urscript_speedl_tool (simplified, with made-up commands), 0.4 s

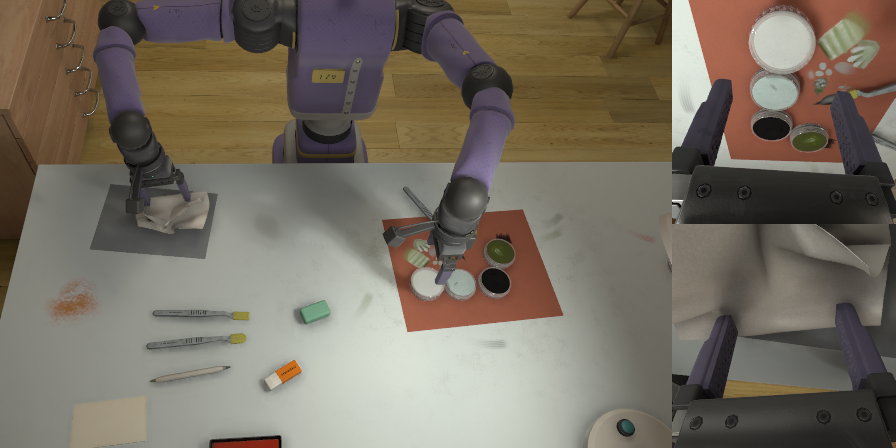R -241 936 662, 19 98 -5, -98 19 -8, 68. L 254 856 505, 0 100 0, -8 0 100, 68. Camera 958, 8 83 55, 100 -9 0

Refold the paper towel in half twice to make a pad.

right: speedl(in_tool([-0.003, -0.005, 0.014, -0.35, -0.03, -0.02]), a=5)
right: rq_move(1)
left: speedl(in_tool([0.000, 0.000, 0.000, 0.00, 0.00, 0.00]), a=5)
left: rq_move(0)
